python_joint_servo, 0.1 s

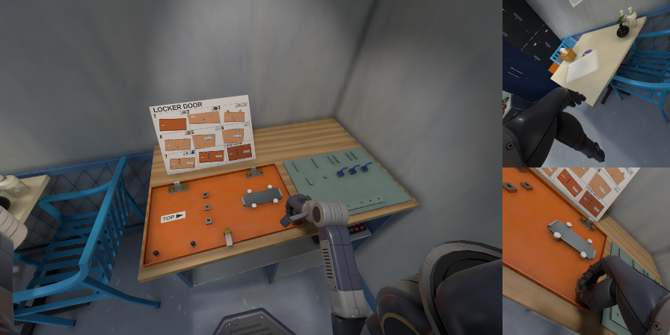R joints -6 -5 16 113 10 -71 -13, 423 -230 33, 0 0 -100, 100 6 0, 6, tips 14 35 124, 24 57 126, 5 56 125, -11 43 56, -22 42 51. L joints 41 82 84 113 -48 -96 -83, 110 605 222, 0 0 -100, -43 -90 0, 96, tips 15 12 123, 21 -106 124, 4 -106 125, -13 -107 122, -28 -104 102. Torso joints 606. Base. Camera 111 -14 667, 67 -13 -73, -19 -98 0
right.servo_j([-0.104, -0.094, 0.274, 1.971, 0.173, -1.246, -0.225])
right.gripper.move(0.006)
right.move_thumb(0.014, 0.035, 0.124)
right.move_index(0.024, 0.057, 0.126)
right.move_middle(0.005, 0.056, 0.125)
right.move_ring(-0.011, 0.043, 0.056)
right.move_little(-0.022, 0.042, 0.051)
left.servo_j([0.708, 1.430, 1.461, 1.968, -0.831, -1.670, -1.447])
left.gripper.move(0.096)
left.move_thumb(0.015, 0.012, 0.123)
left.move_index(0.021, -0.106, 0.124)
left.move_middle(0.004, -0.106, 0.125)
left.move_ring(-0.013, -0.107, 0.122)
left.move_little(-0.028, -0.104, 0.102)
torso.move(0.606)
base.move(0.000, 0.000, 0.000)

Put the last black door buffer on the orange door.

right.servo_j([-0.105, -0.097, 0.273, 1.966, 0.173, -1.238, -0.225])
right.gripper.move(0.007)
right.move_thumb(0.014, 0.034, 0.124)
right.move_index(0.024, 0.059, 0.126)
right.move_middle(0.005, 0.057, 0.125)
right.move_little(-0.021, 0.041, 0.051)
